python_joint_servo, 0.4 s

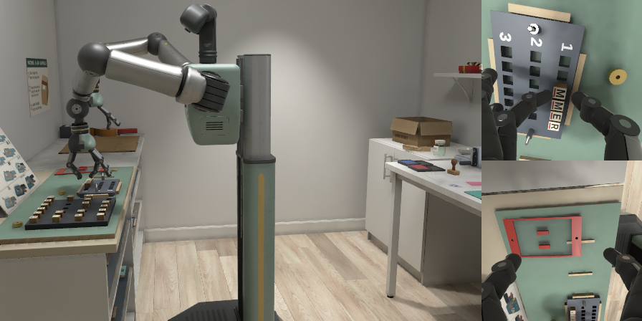R joints 144 49 -147 99 -75 30 -54, 511 -412 202, -1 0 -100, -100 -1 1, 100, tips 0 -59 145, 23 101 130, 0 58 147, -23 102 129. L joints 109 8 -112 95 -70 20 0, 495 1 81, -5 1 -100, 100 7 -5, 22, tips 0 21 145, 23 -80 144, 0 -18 146, -23 -81 144. Torso joints 659. Base. Camera 216 1772 454, -15 -97 -19, -99 16 0
right.servo_j([2.520, 0.861, -2.557, 1.731, -1.312, 0.520, -0.939])
right.gripper.move(0.100)
right.move_thumb(0.000, -0.059, 0.145)
right.move_index(0.023, 0.101, 0.130)
right.move_middle(0.000, 0.058, 0.147)
right.move_ring(-0.023, 0.102, 0.129)
left.servo_j([1.902, 0.144, -1.956, 1.653, -1.220, 0.349, 0.000])
left.gripper.move(0.022)
left.move_thumb(0.000, 0.021, 0.145)
left.move_index(0.023, -0.080, 0.144)
left.move_middle(0.000, -0.018, 0.146)
left.move_ring(-0.023, -0.081, 0.144)
torso.move(0.659)
base.move(0.000, 0.000, 0.000)

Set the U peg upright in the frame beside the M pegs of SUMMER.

right.servo_j([2.521, 0.861, -2.557, 1.729, -1.312, 0.520, -0.941])
right.move_thumb(0.000, -0.060, 0.145)
right.move_index(0.023, 0.103, 0.129)
right.move_middle(0.000, 0.059, 0.147)
left.servo_j([1.926, 0.295, -1.959, 1.705, -1.247, 0.349, 0.194])
left.gripper.move(0.024)
left.move_index(0.023, -0.101, 0.130)
left.move_middle(0.000, -0.020, 0.146)
left.move_ring(-0.023, -0.100, 0.132)
base.move(0.000, 0.000, -0.001)
